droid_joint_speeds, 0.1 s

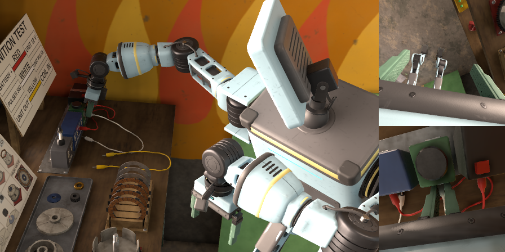R joints 102 110 -92 68 101 -63 5, 215 -834 874, 16 -17 -97, -74 -68 0, 11. L joints 132 7 -85 94 -76 96 -92, 429 -37 1034, 0 0 -100, 0 -100 0, 110. Torso joints 388. Base. Camera 1122 470 1902, -62 -55 -56, -69 72 7

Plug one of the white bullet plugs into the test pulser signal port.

[-0.04, 0.23, 0.02, 0.38, -0.07, 0.05, 0.17, 1.00, 0.00, 0.05, 0.01, 0.07, 0.00, -0.01, 0.02, 0.00, 0.000, 0.002, -0.003, 0.01]
